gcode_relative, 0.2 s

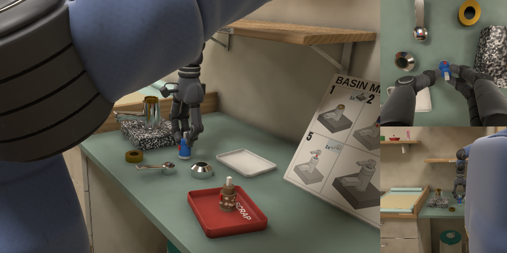R 615 111 63, -1 0 -100, 27 96 0, 14, tips 0 -17 176, 15 21 178, -15 18 178. Camera -50 -581 439, 66 67 -34, 72 -69 3

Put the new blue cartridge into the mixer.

G91 G1 X0.6 Y3.9 Z29.7 A0.0 B0.0 C0.0 S0.3
M100 (thumb) 0.0 1.1 -0.3
M100 (index) 0.0 -1.9 -0.4
